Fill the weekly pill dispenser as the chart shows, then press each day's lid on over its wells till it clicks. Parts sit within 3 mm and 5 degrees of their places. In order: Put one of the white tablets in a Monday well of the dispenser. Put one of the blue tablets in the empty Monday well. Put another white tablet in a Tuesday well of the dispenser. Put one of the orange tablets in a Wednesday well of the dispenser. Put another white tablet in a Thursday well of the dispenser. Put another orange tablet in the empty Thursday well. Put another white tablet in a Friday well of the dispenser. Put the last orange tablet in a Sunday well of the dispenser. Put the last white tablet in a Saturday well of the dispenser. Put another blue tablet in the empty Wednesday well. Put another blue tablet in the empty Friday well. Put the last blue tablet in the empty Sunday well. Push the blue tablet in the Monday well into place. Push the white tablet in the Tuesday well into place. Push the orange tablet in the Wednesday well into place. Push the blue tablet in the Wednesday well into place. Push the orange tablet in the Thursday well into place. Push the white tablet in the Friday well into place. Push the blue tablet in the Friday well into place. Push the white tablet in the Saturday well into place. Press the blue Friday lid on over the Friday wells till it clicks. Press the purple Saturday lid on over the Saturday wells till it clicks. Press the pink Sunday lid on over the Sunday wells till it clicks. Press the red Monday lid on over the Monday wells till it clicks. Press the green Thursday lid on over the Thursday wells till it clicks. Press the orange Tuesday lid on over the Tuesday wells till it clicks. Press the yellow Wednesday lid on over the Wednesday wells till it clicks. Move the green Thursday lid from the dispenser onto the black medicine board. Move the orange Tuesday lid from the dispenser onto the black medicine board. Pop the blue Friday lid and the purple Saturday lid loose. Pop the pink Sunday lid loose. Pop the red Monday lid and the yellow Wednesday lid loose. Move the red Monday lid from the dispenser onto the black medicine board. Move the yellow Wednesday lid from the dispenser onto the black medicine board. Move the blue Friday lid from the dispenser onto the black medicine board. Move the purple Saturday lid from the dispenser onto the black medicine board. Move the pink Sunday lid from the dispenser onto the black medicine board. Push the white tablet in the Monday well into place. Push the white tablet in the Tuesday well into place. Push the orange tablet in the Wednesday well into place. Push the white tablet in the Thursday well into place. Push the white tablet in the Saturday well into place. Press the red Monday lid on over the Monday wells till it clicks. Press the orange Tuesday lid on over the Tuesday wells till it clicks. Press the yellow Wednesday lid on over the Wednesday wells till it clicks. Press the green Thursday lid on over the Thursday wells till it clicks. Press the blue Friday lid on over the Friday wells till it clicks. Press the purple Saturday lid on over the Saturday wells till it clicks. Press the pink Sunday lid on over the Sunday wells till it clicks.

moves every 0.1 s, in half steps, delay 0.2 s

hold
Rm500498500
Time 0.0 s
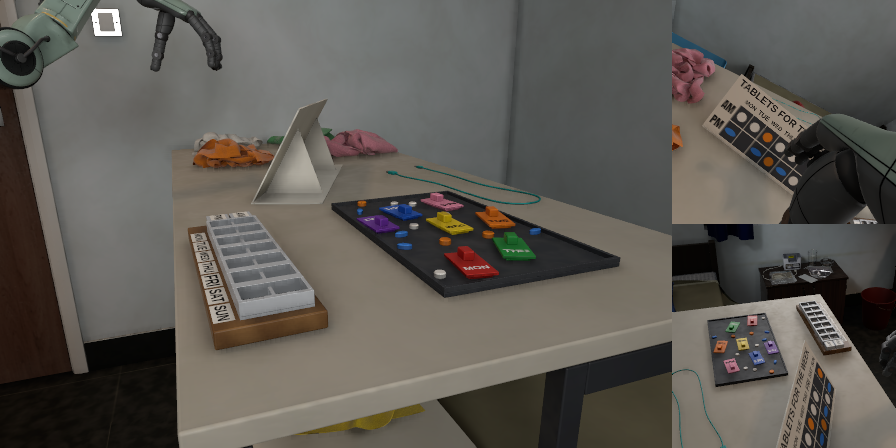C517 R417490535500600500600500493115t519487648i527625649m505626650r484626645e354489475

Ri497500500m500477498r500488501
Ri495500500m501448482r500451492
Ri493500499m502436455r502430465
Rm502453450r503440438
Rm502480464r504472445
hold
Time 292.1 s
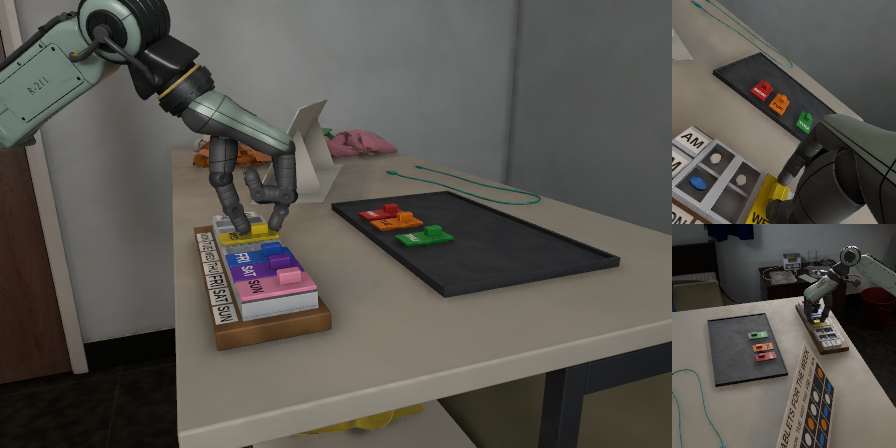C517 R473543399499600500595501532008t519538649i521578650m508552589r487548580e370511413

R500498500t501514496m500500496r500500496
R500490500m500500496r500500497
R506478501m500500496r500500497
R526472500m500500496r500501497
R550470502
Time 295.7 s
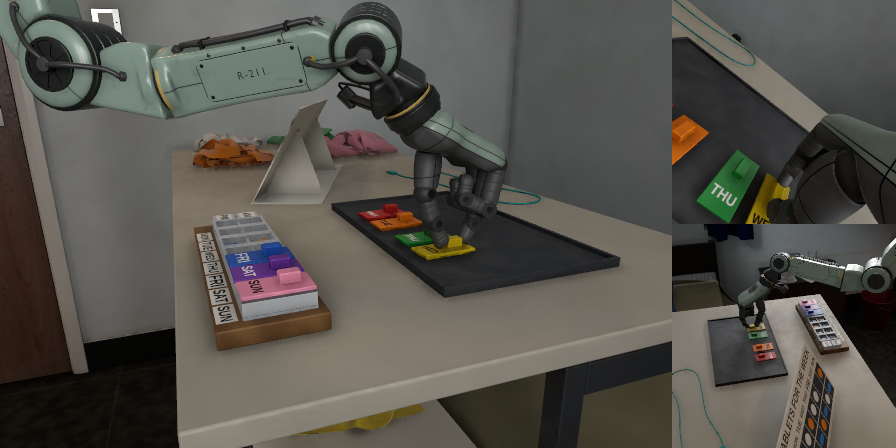C517 R536549401500600500595500532006t520539648i521576650m508554576r486551568e424495403

Rt500499500
Rt500499500i500501500
Rt500497500i499503500
Rt500492500i499506500m500499504r500499503
Rt500493500m500498508r500498507
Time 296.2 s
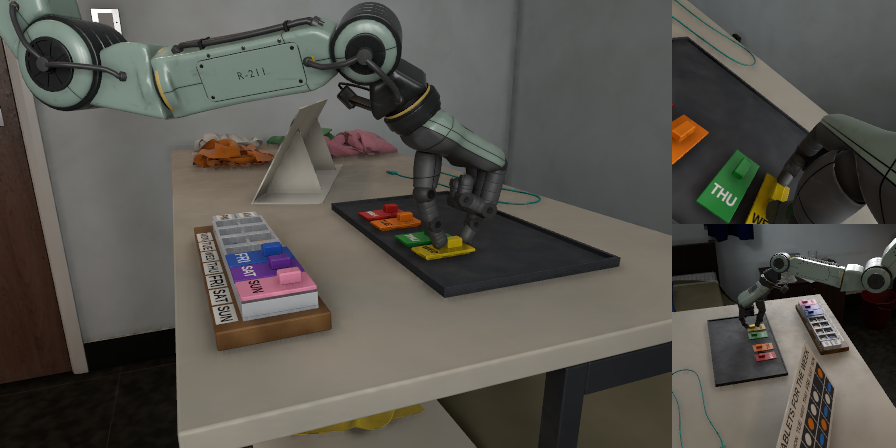C517 R536550401500600500595500532010t519537648i521578650m508554576r486551568e424495403

Ri500502500m500499510r500497508
Rr500498508
Rm500500503
R500498500m499500503r500500503
R500488500
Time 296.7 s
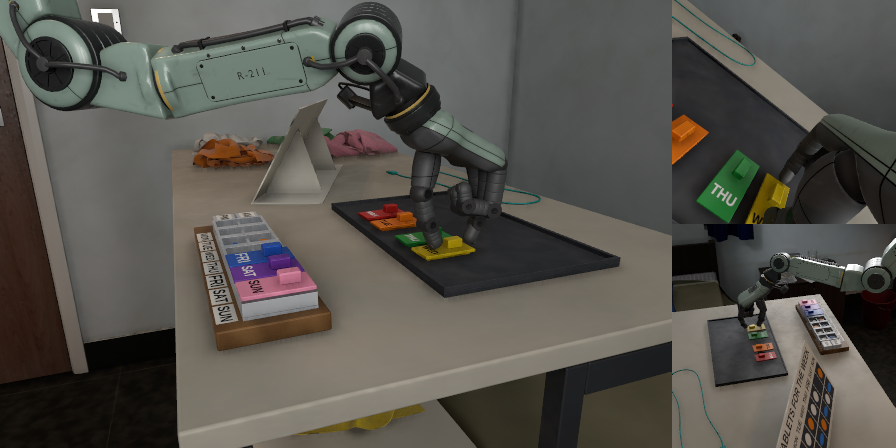C517 R536550401500600500595500532018t519530648i520582650m508552586r487548578e424495403

R496478498m500500503r500500501
R478472492m500501502
R458470485
R436470476
R423468469
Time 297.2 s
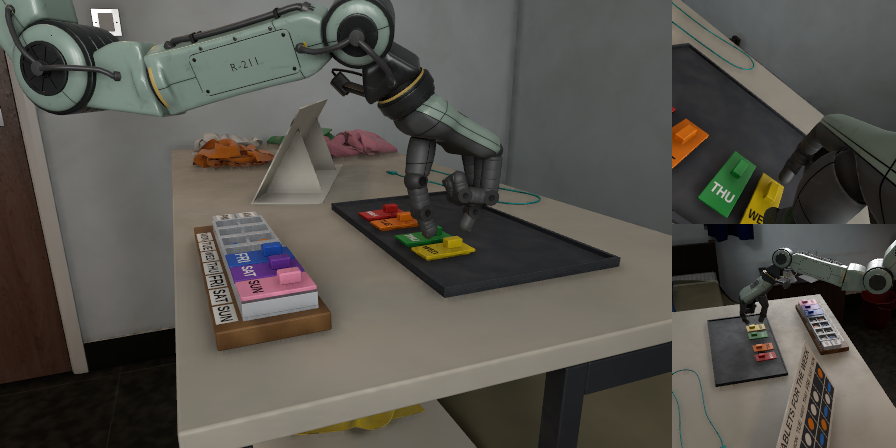C517 R531544399501600499595500532019t519530648i520582650m508552589r487548579e420497402

R414472468
R411476468
R410480466
R410482466
R409486464
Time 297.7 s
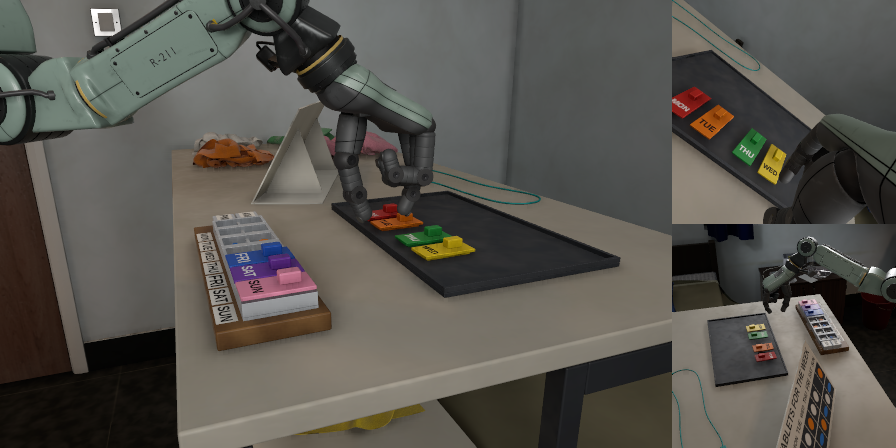C517 R505535389502600499595499531019t519530648i520582650m508552590r487548579e402505402

R410490466
R418496470
R431502473
R448508479
R466510486
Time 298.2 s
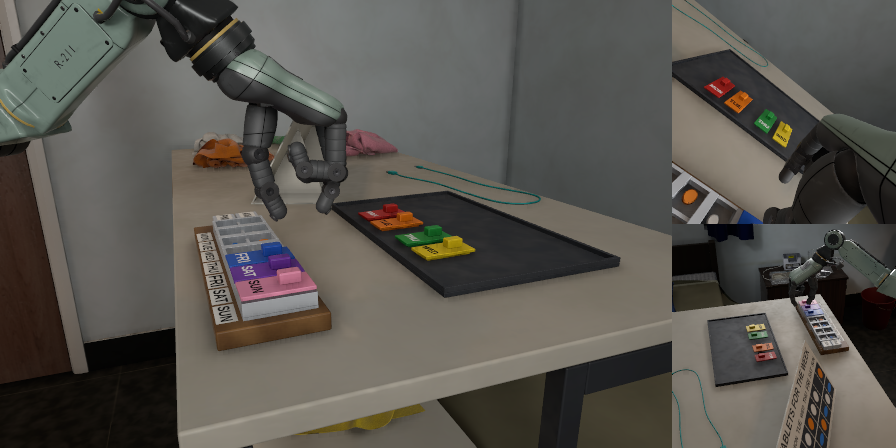C517 R484534381501600500595499532019t519530648i520582650m508552590r487548579e386509404

R482508494
hold
R500502500
R500502500501500502500
R500500500
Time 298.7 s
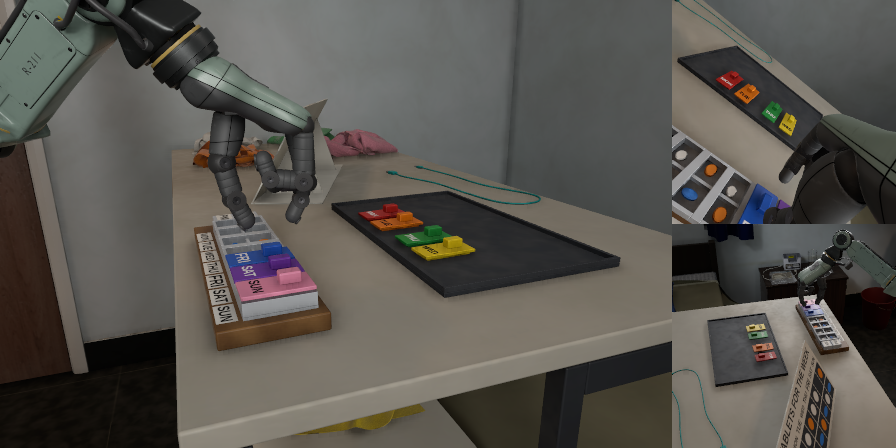C517 R480535380501600500595500532019t519530648i520582650m508552590r487548579e383510405

R500502500
R500516497
R500528497
R499530498
R499528498
